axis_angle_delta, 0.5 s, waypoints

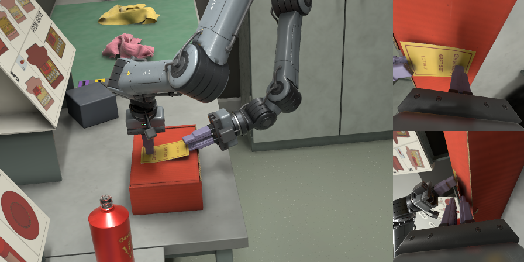R 241 82 105, 92 34 -20, -20 -1 -98, 12. L 346 87 99, 2 -26 -97, 100 8 0, 0. Base. Camera 109 1569 954, 7 -88 -48, -100 -4 -7

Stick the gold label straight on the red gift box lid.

right position: -5.1 -6.3 4.3; rotation: 0.19 0.01 0.98 11.6; gripper: 6.0
left position: -1.3 -0.1 0.9; rotation: 0.09 -0.54 0.84 0.2; gripper: 0.1
base: 0.0 0.0 0.0
